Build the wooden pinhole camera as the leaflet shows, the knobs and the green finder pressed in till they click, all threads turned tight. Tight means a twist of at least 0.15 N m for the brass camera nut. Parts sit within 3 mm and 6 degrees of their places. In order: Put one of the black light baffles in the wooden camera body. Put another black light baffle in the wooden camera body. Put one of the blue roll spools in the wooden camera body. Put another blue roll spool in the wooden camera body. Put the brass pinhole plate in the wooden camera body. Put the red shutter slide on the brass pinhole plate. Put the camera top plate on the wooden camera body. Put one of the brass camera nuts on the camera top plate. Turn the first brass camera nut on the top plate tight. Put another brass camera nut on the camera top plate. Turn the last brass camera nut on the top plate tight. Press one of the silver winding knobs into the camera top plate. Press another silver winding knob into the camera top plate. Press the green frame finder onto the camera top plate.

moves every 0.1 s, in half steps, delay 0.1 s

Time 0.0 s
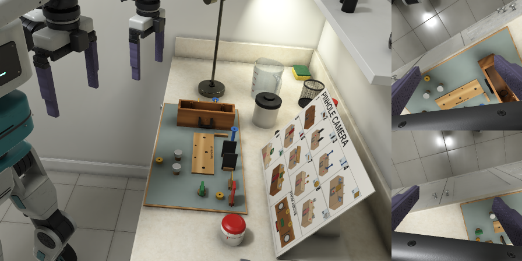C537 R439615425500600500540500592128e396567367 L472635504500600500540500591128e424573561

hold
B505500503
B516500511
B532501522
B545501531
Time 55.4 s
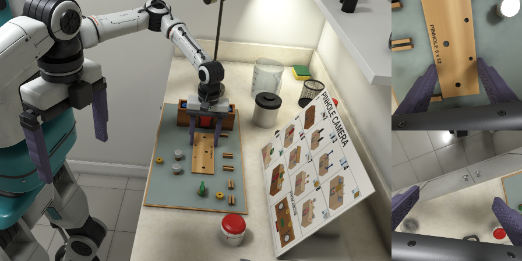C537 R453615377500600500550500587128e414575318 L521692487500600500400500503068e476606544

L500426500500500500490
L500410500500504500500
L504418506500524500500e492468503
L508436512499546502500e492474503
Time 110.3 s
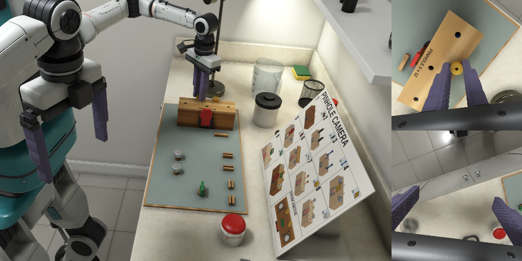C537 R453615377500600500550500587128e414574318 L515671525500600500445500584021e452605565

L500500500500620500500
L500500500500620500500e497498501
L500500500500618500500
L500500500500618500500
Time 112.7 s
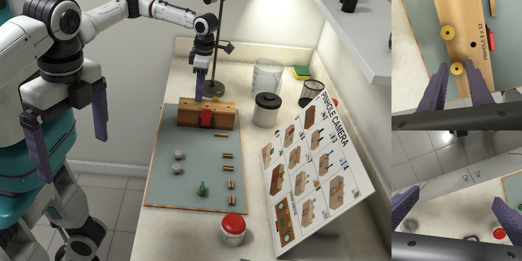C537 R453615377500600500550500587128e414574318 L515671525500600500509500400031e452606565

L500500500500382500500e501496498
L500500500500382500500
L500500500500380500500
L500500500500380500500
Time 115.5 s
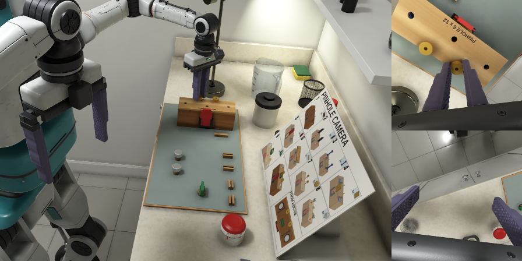C537 R453615377500600500550500587128e414574318 L515671525500600500424500435020e452604565

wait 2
L500500500500550500500
L500500500500600500500
L500500500500618500500
L500500500500618500500
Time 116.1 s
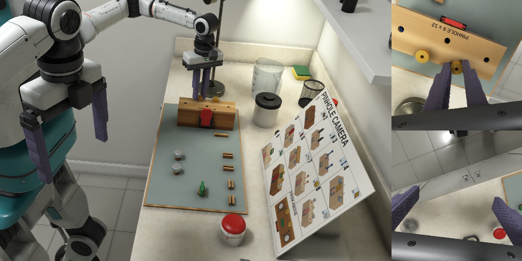C537 R453615377500600500550500587128e414574318 L515671525500600500406500466020e452605565

L500500500500618500500e495496502
L500500500500620500500
L500500500500620500500
L500500500500620500500
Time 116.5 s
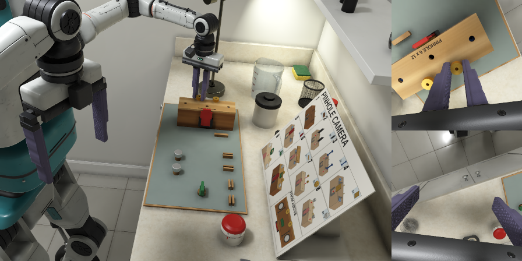C537 R453615377500600500550500587128e414574318 L515671525500600500414500552020e452605565

L500500500500618500500
L500500500500618500500e497498501
L500500500500620500500
L500500500500620500500
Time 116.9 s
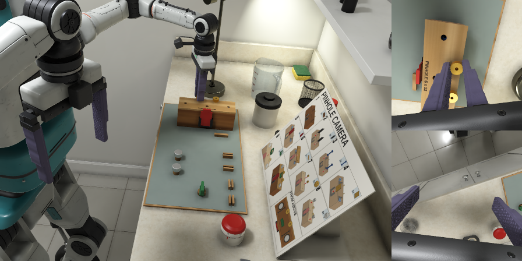C537 R453615377500600500550500587128e414574318 L515671525500600500497500600020e452605565

L500500500500618500500
L500500500500618500500
L500500500500620500500e501494498
L500500500500620500500
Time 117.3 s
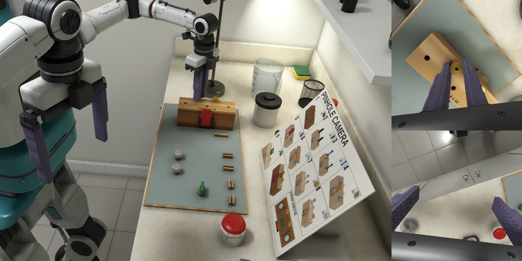C537 R453615377500600500550500587128e414574318 L515671525500600500568500573020e452606565

L500500500500620500500
L500500500500620500500
L500500500500618500500
L500500500500618500500
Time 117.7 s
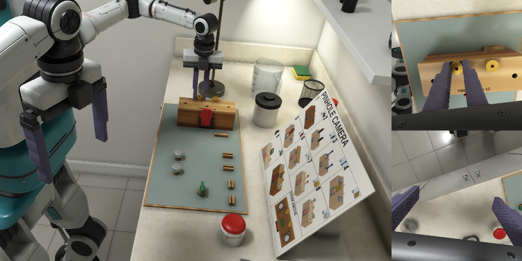C537 R453615377500600500550500587128e414574318 L515671525500600500600500492020e452606565

L500500500500620500500e501492498
L500500500500620500500
L500500500500618500500
L500500500500618500500
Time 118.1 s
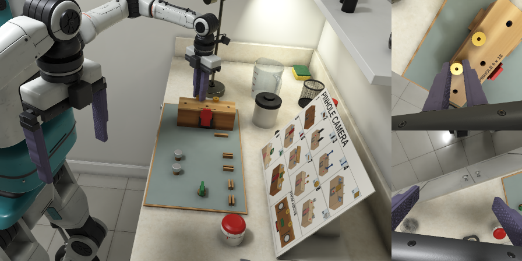C537 R453615377500600500550500587128e414574318 L515671525500600500547500412020e452605565

L500500500500620500500
L500500500500612500510
L500500500500570500500
hold
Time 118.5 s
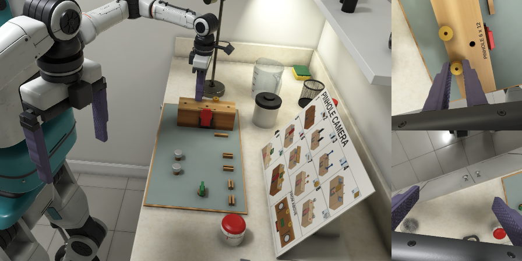C537 R453615377500600500550500587128e414574318 L515671525500600500467500406020e452606565

L500500500500504500500
hold
hold
L500500500500490500500
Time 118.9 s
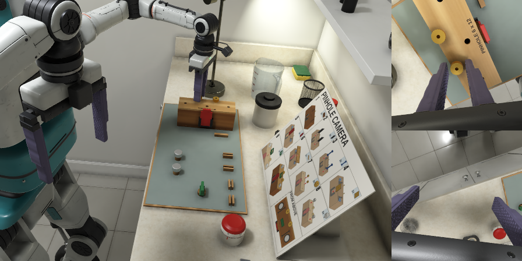C537 R453615377500600500550500587128e414574318 L515671525500600500462500407030e452606565

L500500500500450500500e497494501
L500500500500406500500
L500500500500386500500
L500500500500382500500
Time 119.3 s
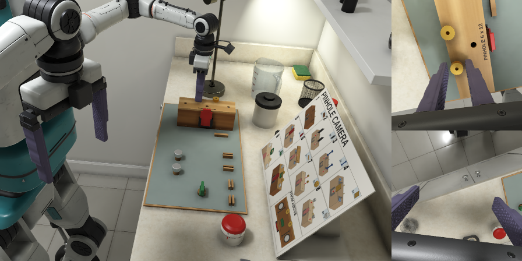C537 R453615377500600500550500587128e414574318 L515671525500600500498500400030e452605565

L499500502500380500500
L500500500500380500500e501494498
L500500500500382500500
L500498500500382500500
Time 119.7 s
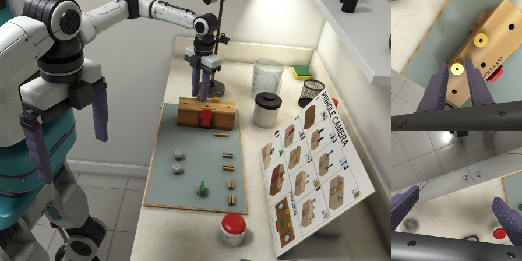C537 R453615377500600500550500587128e414574318 L515671525500600500577500436030e452606565

L500500500500380500500
L500502500500380500500
L500500500500382500500e503494497
L500500500499382502500
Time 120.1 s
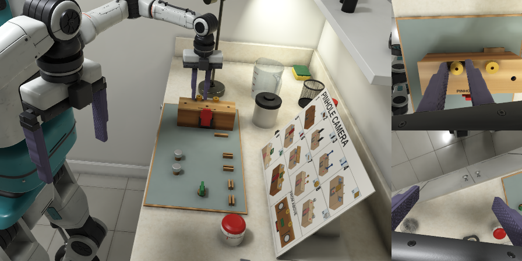C537 R453615377500600500550500587128e414574318 L515671525501600500598499519030e451606565

L500500500500380500500
L500500500500380500500
L500500500500382500500
L499500502499382502500e497496501
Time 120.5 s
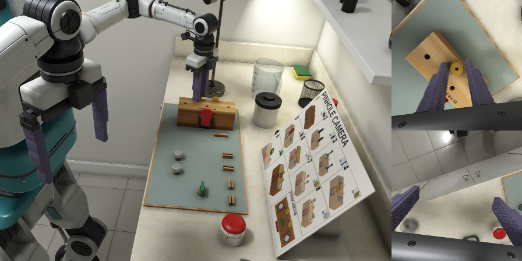C537 R453615377500600500550500587128e414574318 L515671525500600500547500588030e452606565

L500500500500380500500
L501500498500380500500
L500500500500382500500
L500500500500382500500
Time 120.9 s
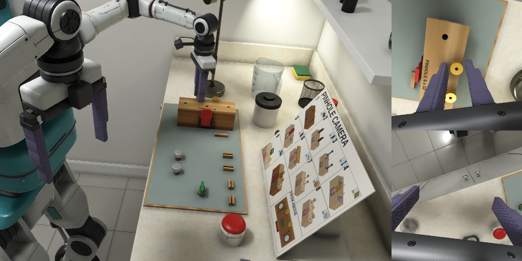C537 R453615377500600500550500587128e414574318 L515671525500600500461500592030e452605565

L500500500500380500500e501494498
L500500500500380500500
L500498500500382500500
L500500500500382500500
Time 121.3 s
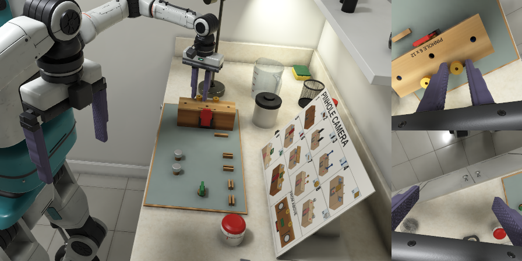C537 R453615377500600500550500587128e414574318 L515671525500600500404500527030e452605565

L500502500500380500500
L500500500501388498470e497496501
L500500500501430498500
hold
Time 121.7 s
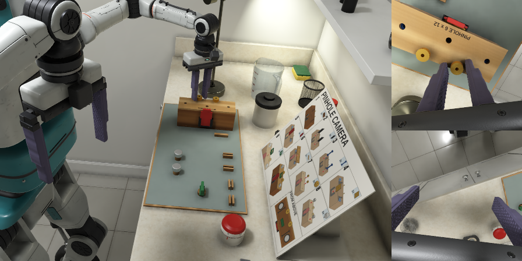C537 R453615377500600500550500587128e414574318 L515671525500600500421500438030e452605565

hold
hold
hold
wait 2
L500500500500548500500
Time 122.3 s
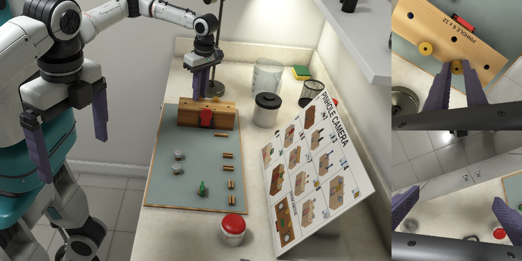C537 R453615377500600500550500587128e414574318 L515671525500600500424500435021e452605565

L500500500500598500500
L500500500499618502500
L500500500499620502500e501494498
L500500500500620500500
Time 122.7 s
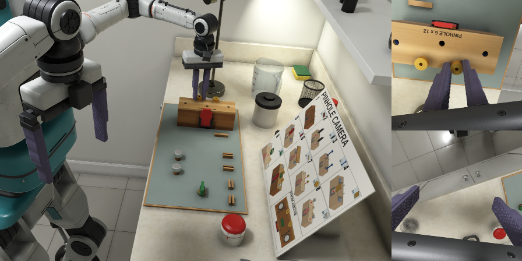C537 R453615377500600500550500587128e414574318 L515671525500600500400500499021e452605565

L500500500500618500500
L500500500500618500500
L500500500500620500500
L500500500500620500500
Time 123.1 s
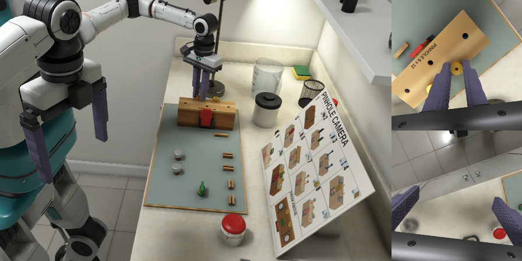C537 R453615377500600500550500587128e414574318 L515671525500600500428500569021e452605565

L499500502500618500500e497496501
L499500502500618500500
L499500502500620500500
L500500500500620500500
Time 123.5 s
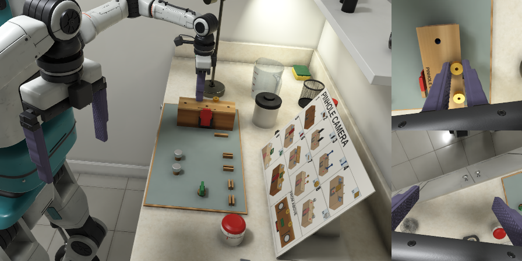C537 R453615377500600500550500587128e414574318 L515671526500600500509500600021e451605565

L500500500500620500500
L500500500500618500500e503496497
L500500500500618500500
L500500500500620500500
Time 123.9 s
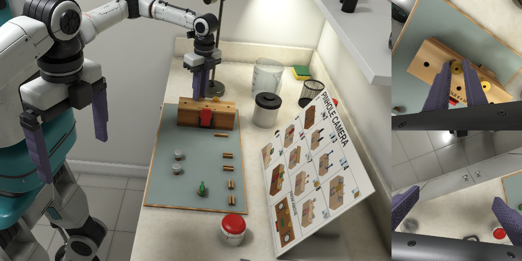C537 R453615377500600500550500587128e414574318 L515671526500600500583500556021e452605565

L500500500500620500500
L500500500500620500500
L500500500500618500500e497496501
L500500500500618500500
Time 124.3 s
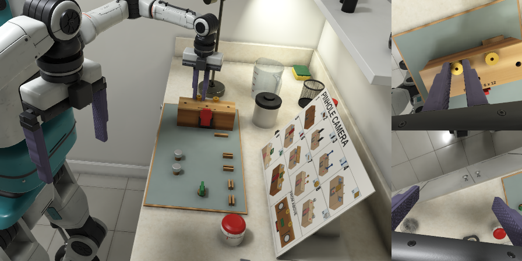C537 R453615377500600500550500587128e414574318 L515672525500600500595500470021e452606565

L500500500500620500500
L501500498500620500500
L501500498500620500500
L501500498500620500500e501494498
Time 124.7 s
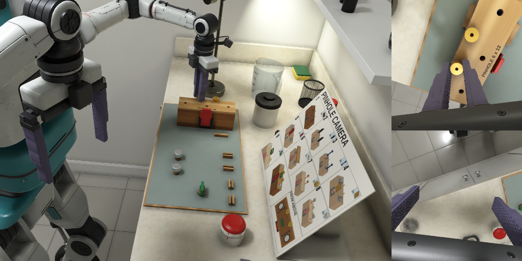C537 R453615377500600500550500587128e414574318 L515672526500600500537500407021e452606565

L501500498500610500510
L501500498500570500500
hold
L500500500
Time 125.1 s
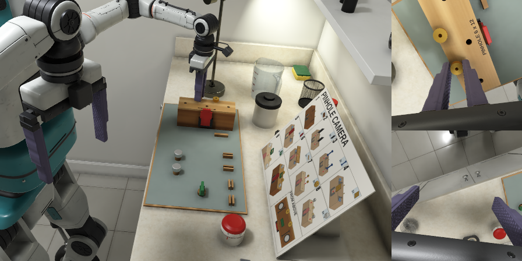C537 R453615377500600500550500587128e414574318 L515672525500600500464500407022e452605565

L499500502500492500500
L499500502500450500500
L499500502500406500500
L500500500500388500500
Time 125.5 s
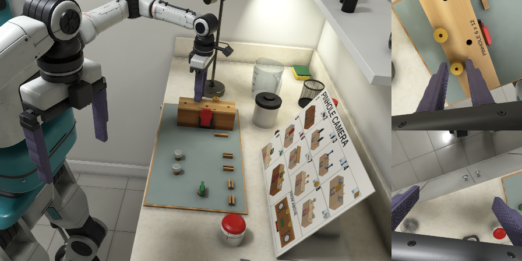C537 R453615377500600500550500587128e414574318 L515672525500600500487500401031e452606565

L500500500500384500500
L500500500500382500500e497496501
L500500500500382500500
L500500500500384500500
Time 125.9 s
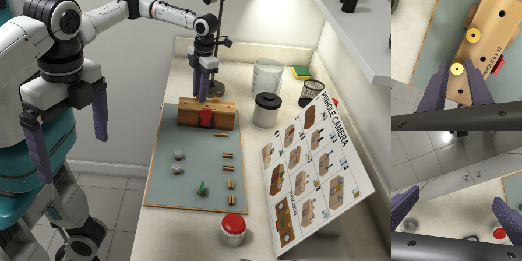C537 R453615377500600500550500587128e414574318 L515672525500600500559500419031e452606565

L500500500500384500500
L500500500500382500500e501496498
L500500500500382500500
L500500500500384500500
